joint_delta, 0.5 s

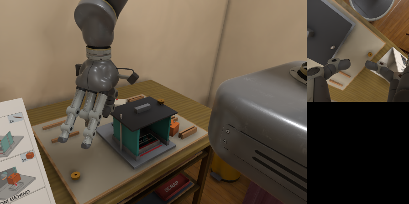R joints 14 47 37 117 -59 39 -79, 502 150 177, -2 3 -100, -60 80 3, 35, tips 0 -30 158, 30 124 157, 0 28 160, -30 123 158. Torso joints 977. Base. Camera 19 363 504, 69 -57 -45, -61 -79 7

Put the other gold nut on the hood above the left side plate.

R427607517434386542144501t500500499i500499501m500500500r500502498 B500500500
